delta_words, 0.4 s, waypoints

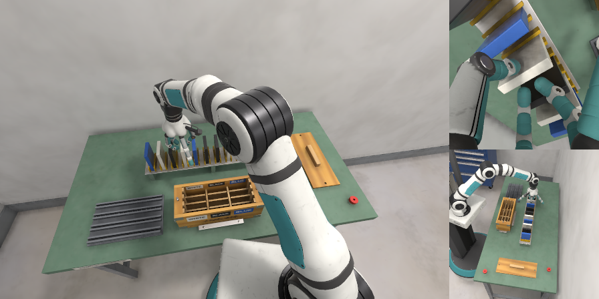R -177 639 529, 0 100 0, -99 0 -16, 27, tips 0 -21 146, 113 -37 129, 13 17 146, -13 17 146, -112 -36 130. Base. Camera 826, 0 79 62, 100 0 0

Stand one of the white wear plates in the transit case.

R down 3 tipaway 0 close 14t500509500i499500500m495493500r504495500l499499499 B500500500
